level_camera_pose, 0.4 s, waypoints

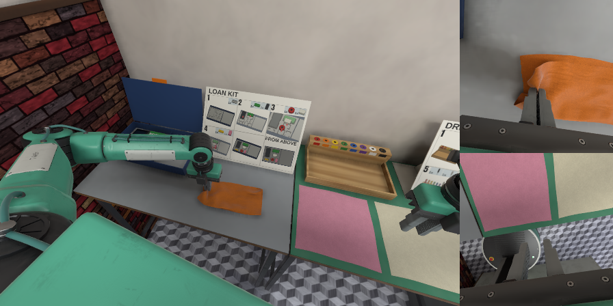R 406 422 174, 0 100 0, 96 0 -28, 22. L -85 616 407, 2 100 -1, 98 -2 -20, 2. Base. Head 24 46. Camera 658, 0 73 69, 100 0 0
R602606293500600500596500472022 L479654352502600499598498480002 B500500500 E500500

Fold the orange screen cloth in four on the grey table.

L478660352505600499598495480000
